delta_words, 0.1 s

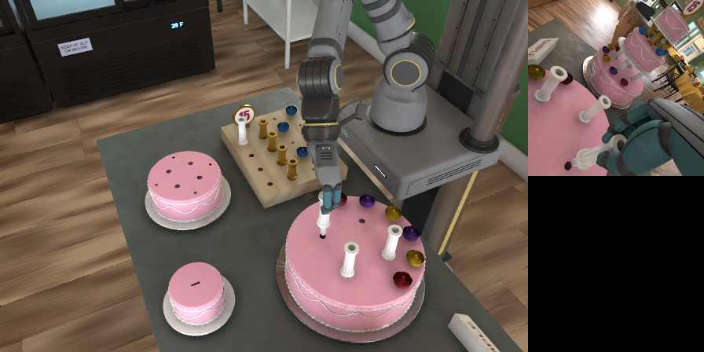R 103 605 542, 0 100 0, 4 0 -100, 10, tips 13 26 105, 20 47 105, 6 51 105. Base. Camera 1571, -1 70 71, 100 2 0

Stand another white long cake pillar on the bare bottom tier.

R down 5 away 2 close 10t501513496i499496499m499493497
